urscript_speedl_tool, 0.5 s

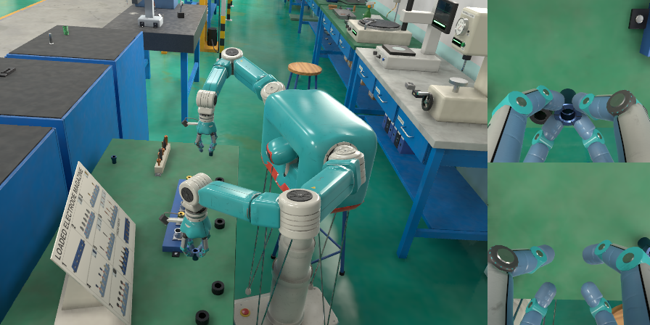R -101 836 1517, 1 100 -2, 70 0 71, 38, tips 0 -26 123, 25 0 123, 0 25 123, -26 0 123. L -84 827 890, -1 100 0, -70 -1 71, 15, tips 0 14 122, 14 0 122, 0 -15 121, -14 0 122. Base. Camera 936, 3 51 86, 100 -7 0

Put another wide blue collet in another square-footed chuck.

speedl(in_tool([0.121, 0.160, 0.035, 0.01, 0.01, 0.02]), a=5) # right
rq_move(178) # right
set_thumb([0.000, 0.000, 0.000]) # right
set_index([0.000, 0.000, 0.000]) # right
set_middle([0.000, 0.000, 0.000]) # right
set_ring([0.000, 0.000, 0.000]) # right
speedl(in_tool([-0.001, 0.000, 0.000, 0.00, 0.00, 0.00]), a=5) # left
rq_move(253) # left
set_thumb([0.000, 0.000, 0.000]) # left
set_index([0.000, 0.000, 0.000]) # left
set_middle([0.000, 0.000, 0.000]) # left
set_ring([0.000, 0.000, 0.000]) # left
set_base([0.000, 0.000, 0.000])
